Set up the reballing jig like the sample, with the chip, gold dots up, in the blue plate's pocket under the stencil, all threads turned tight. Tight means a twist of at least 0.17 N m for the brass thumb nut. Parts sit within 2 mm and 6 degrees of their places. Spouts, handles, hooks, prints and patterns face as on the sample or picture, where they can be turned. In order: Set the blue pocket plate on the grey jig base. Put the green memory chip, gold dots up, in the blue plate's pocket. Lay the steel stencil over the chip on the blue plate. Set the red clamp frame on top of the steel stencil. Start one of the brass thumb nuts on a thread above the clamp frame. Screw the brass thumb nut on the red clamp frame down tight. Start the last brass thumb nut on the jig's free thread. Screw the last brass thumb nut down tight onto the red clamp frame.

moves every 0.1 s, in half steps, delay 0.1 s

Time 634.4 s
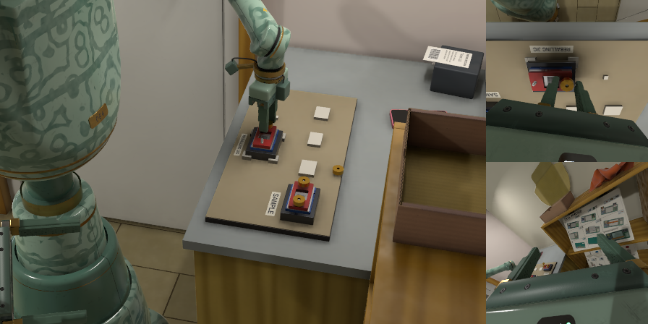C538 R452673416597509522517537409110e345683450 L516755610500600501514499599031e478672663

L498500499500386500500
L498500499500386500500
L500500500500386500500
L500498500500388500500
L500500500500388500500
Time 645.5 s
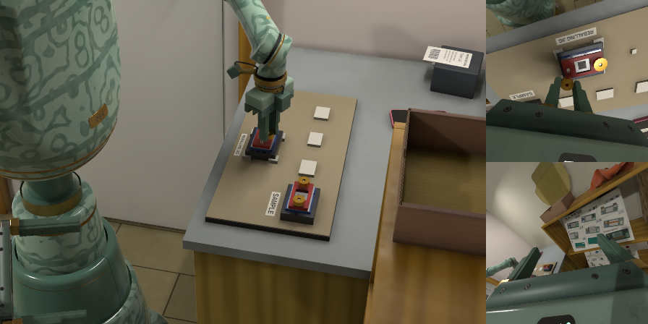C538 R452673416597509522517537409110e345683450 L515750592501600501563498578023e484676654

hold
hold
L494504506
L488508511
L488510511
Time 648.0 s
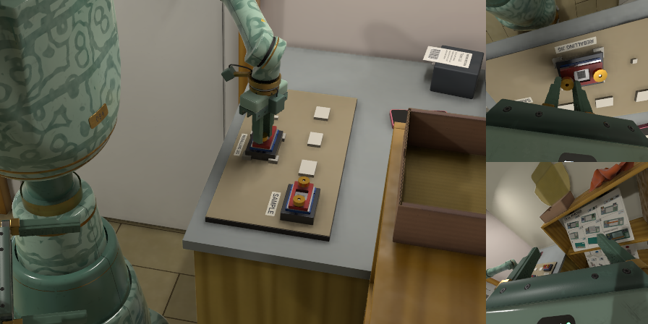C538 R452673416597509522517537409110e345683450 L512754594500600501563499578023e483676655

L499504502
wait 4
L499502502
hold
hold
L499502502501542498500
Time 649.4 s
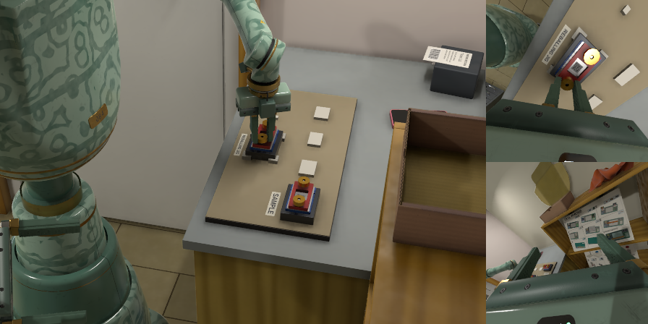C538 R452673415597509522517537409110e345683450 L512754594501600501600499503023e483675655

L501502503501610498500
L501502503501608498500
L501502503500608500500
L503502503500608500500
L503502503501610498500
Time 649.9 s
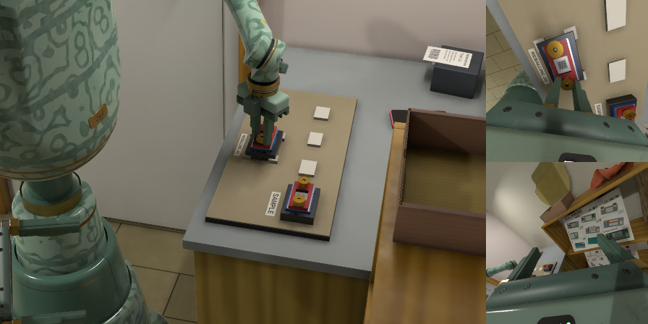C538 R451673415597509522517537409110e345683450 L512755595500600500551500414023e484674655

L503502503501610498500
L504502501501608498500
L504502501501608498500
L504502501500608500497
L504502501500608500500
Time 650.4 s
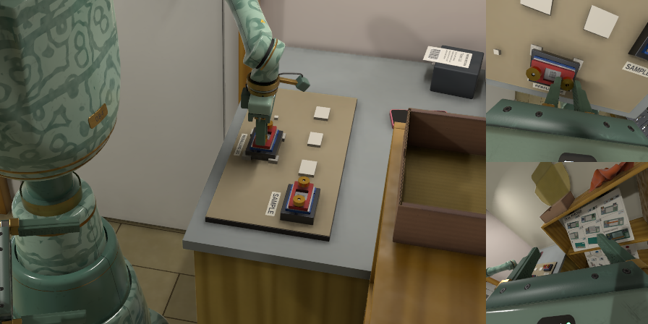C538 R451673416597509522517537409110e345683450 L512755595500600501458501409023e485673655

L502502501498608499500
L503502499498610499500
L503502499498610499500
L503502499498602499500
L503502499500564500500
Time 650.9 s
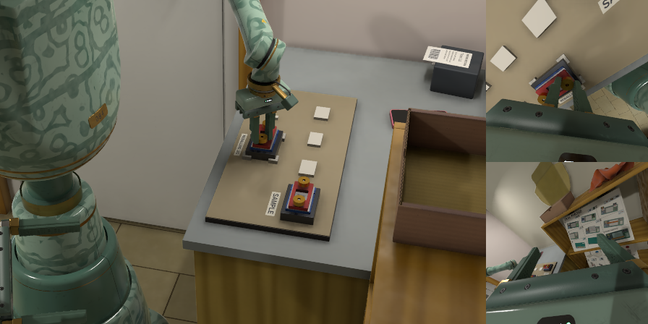C538 R452673416597509522517537409110e345683450 L512755595500600501404500473023e486672655

L501502498500526500500
hold
hold
L501502498498496499508
L500500500498488499500
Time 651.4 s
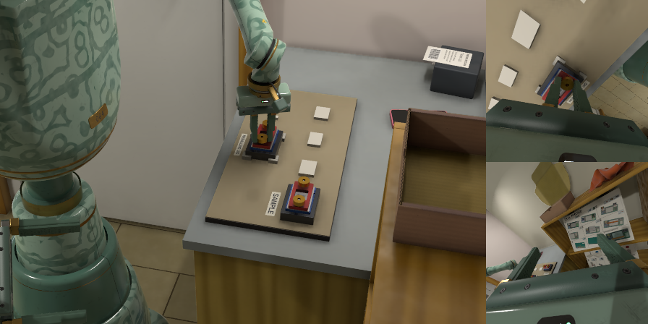C538 R452673416597509522517537409110e345683450 L512755595500600501401500484026e486672655

L500500500500452500500
L500498500500412500500
L500500500500390500500
L500500500500386500500
L500500500500386500500
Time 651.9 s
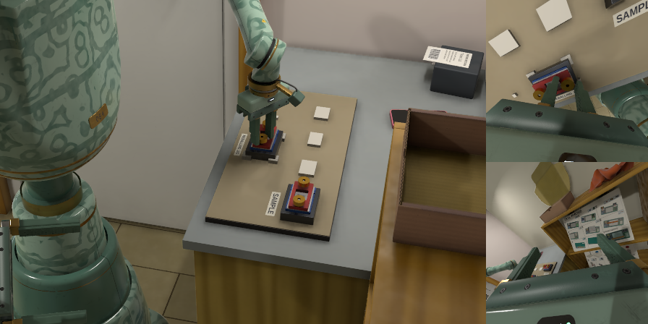C538 R452673416597509522517537409110e345683450 L512755595500600501446501416031e485672655

L500498500501386498500
L500500500500386500500
L498500499500386500500
L500500500500386500500
L500498500500386500500
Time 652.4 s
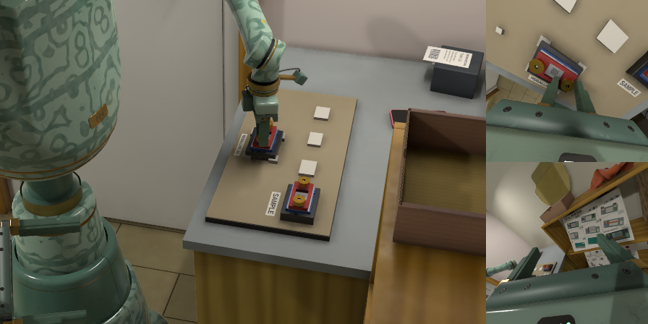C538 R452673416597509522517537409110e345683450 L512755595501600501543500410031e484674656

L500500500500386500500
L498500499500386500500
L500500500500386500500
L500500500500386500500
L500500500500386500500
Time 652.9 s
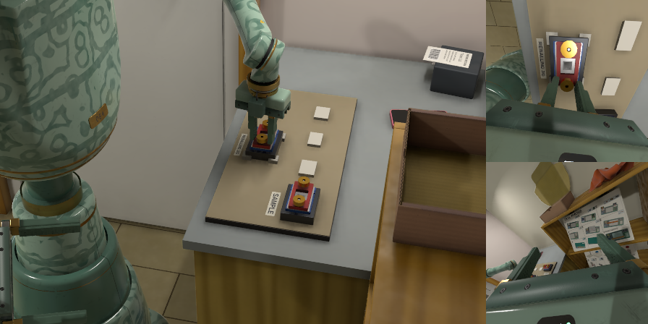C538 R452673416597509522517537409110e345683450 L512755595501600501598499480031e483675656

L498500499499386502500
L497498501499386502500
L499498502500386500500
L502500501500386500500
L500500500500386500500
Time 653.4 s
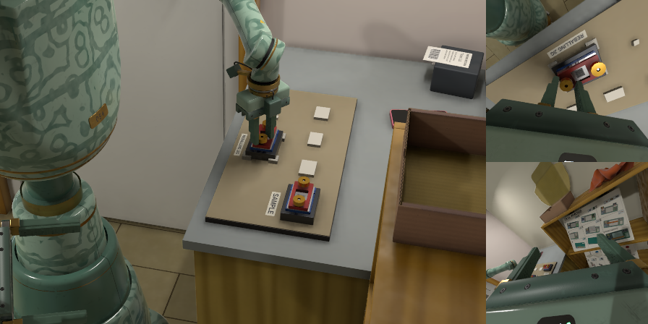C538 R452673416597509522517537409110e345683450 L512755595501600501568499573031e482676656

L500500500500386500500
L500498500500388500500
L499500502500386500500
L498500499500386500500
L498500499500386500500
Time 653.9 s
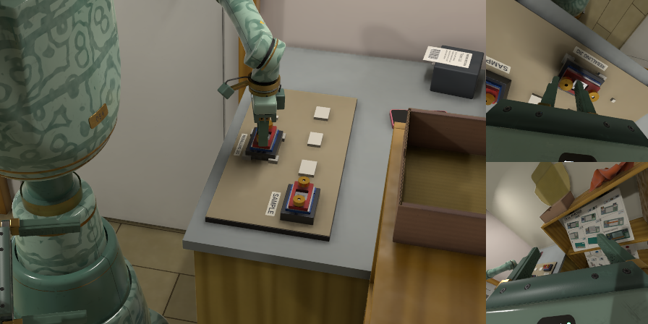C538 R452673416597509522517537409110e345683450 L512755595501600501473499596031e481678656

L500498500500386500500
L500498500500386500500
L500500500500394500483
L500500500500430500500
L500500500500476500500
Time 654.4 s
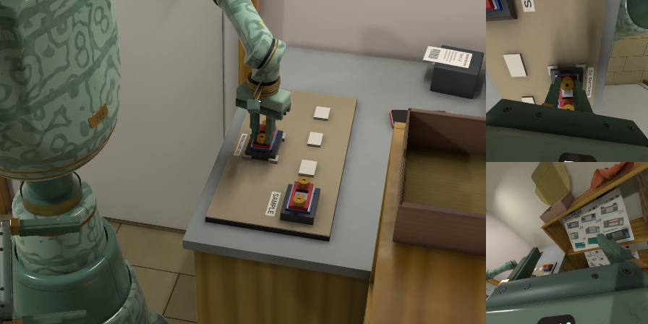C538 R452673416597509522517537409110e345683450 L512755595500600501407500537023e480679655

L500500500498538499500
L500500500498586499500
L500500500500610500500
L500500500500614500500
L499500502500614500500
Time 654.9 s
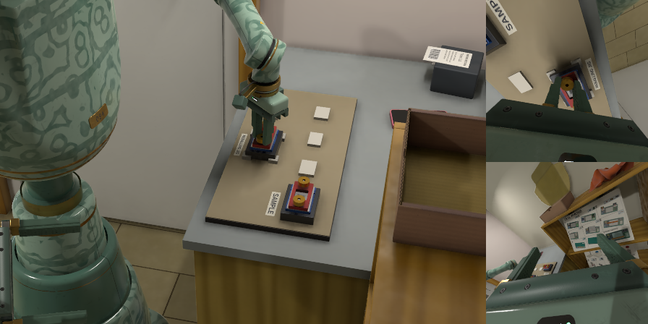C538 R452673416597509522517537409110e345683450 L512755595500600501453499588023e481678655

L499500502500614500500
L499500502500616500500
L499500502500616500500
L499500502500614500500
L499500502500614500500
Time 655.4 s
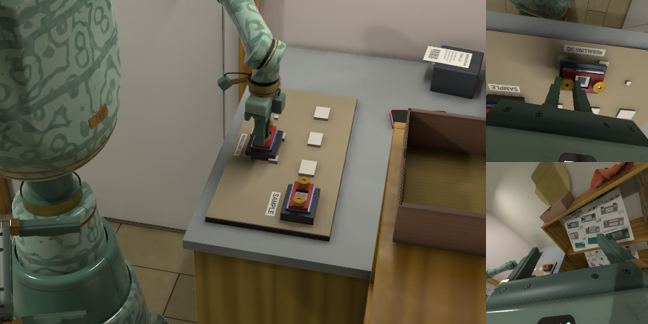C538 R452673415597509522517537409110e345683450 L512755595501600501551498586023e482677655

L499500504500614500500
L499500504500614500500
L499500504500614500500
L501500504500616500500
L501500504500616500500
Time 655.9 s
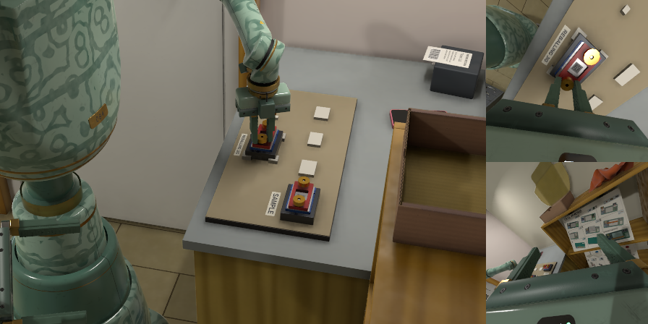C538 R452673415597509522517537409110e345683450 L512755594501600501600499500023e483675655

L501500504500614500500
L501500504500614500500
L501500504500614500500
L501500503500614500500
L503500503500614500500
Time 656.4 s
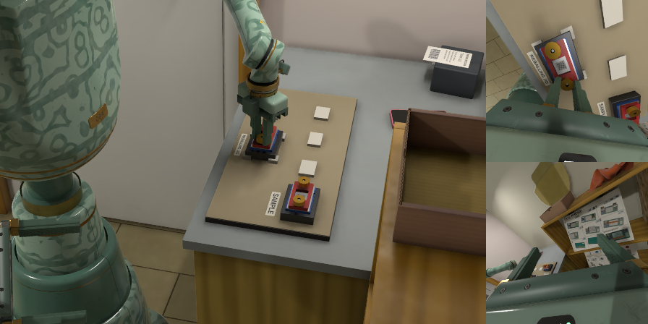C538 R452673415597509522517537409110e345683450 L512755595501600501552500415023e484674656

L503500503500614500500
L503500503500614500500
L503500503500616500500
L503500503500616500500
L501500503500614500500
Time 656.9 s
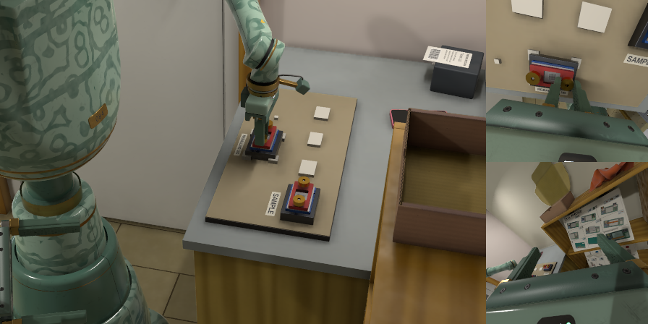C538 R452673416597509522517537409110e345683450 L512755595500600500454501411023e485673656

L502500501500614500500
L502500501500614500500
L502500501500606500500
L502500501500570500500
hold
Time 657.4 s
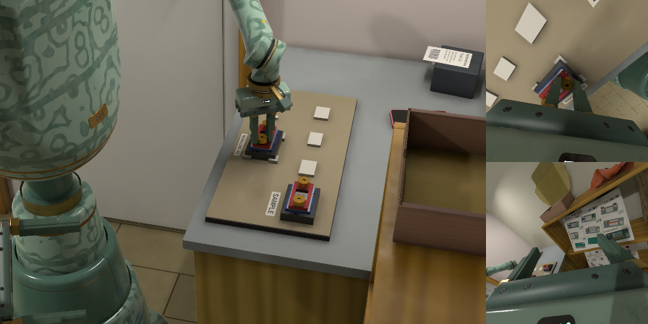C538 R452673415597509522517537409110e345683450 L512755595500600501401500483023e486672655

hold
hold
L502500501500498500510
L500500500500488500508
L500500500500450500500
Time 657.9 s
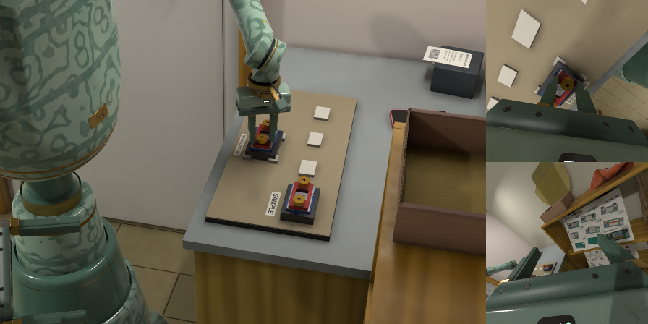C538 R452673416597509522517537409110e345683450 L512755595500600501402500480032e486672655

L498500499500412500500
L499500502500392500500
L499500502500386500500
L499500502500386500500
L500498500500386500500
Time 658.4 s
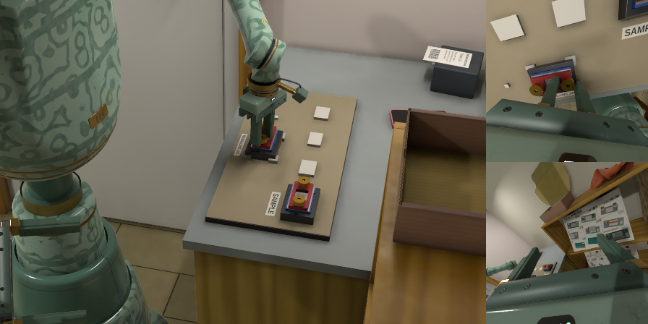C538 R452673416597509522517537409110e345683450 L512755595501600500465500407031e485673656

L498498499500386500500
L498500499502386501500
L500500500502386501500
L500500500500386500500
L500500500500386500500
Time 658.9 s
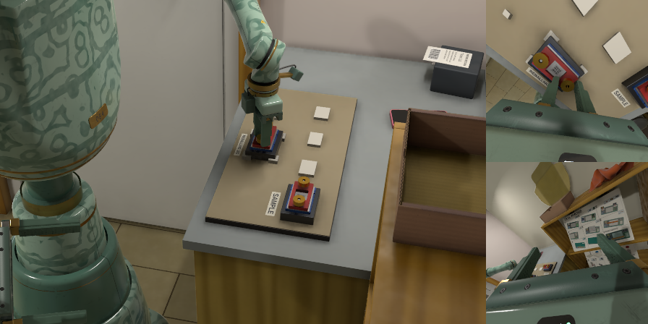C538 R452673415597509522517537409110e345683450 L512755595501600501553500415031e484674656

L500500500500386500500
L500500500500386500500
L500500500500386500500
L498498499500386500500
L498498499500386500500
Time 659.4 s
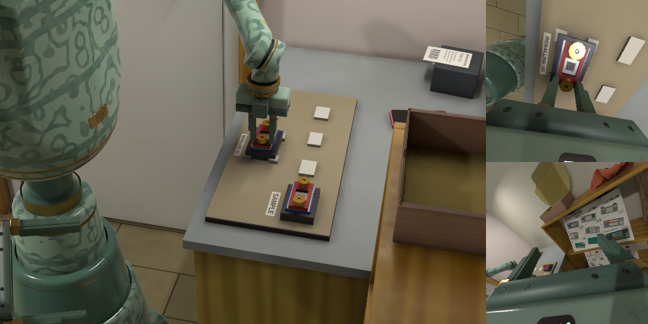C538 R452673416597509522517537409110e345683450 L512755595501600501599499511031e483675656

L500500500500386500500
L500500500500386500500
L499500502500386500500
L499500502500386500500
L500498500500386500500
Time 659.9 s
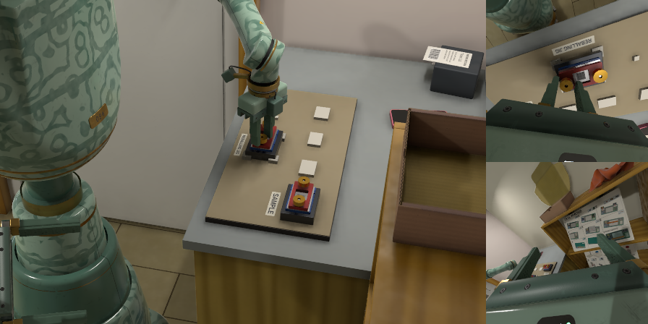C538 R452673416597509522517537409110e345683450 L512755595501600501551498586031e482677656

L500498500500388500500
L498500499500388500500
L500500500500386500500
L500500500500386500500
L500500500498386499500
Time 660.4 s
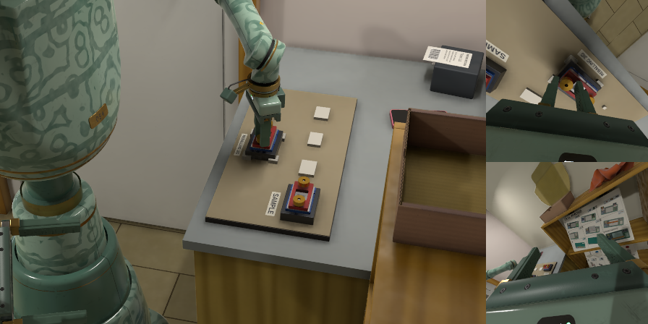C538 R452673416597509522517537409110e345683450 L512755595501600502454499589031e481678655

L500500500498386499500
L497498501500392500483
L500498500500430500500
L498500499500476500500
L500498500500538500500
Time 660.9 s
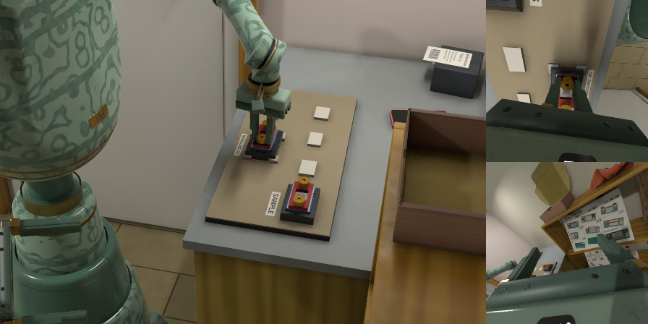C538 R452673416597509522517537409110e345683450 L512755595500600501407500537023e480679656

L500500500500586500500
L498500499500610500500
L498500499500614500500
L497500501500616500500
L497500501500616500500
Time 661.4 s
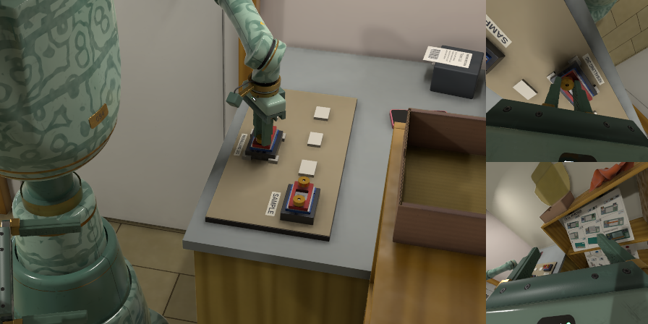C538 R452673415597509522517537409110e345683450 L512755595501600501472499596023e481678655

L497498501500614500500
L497498503500614500500
L497498503500614500500
L497500503500616500500
L499500504500616500500
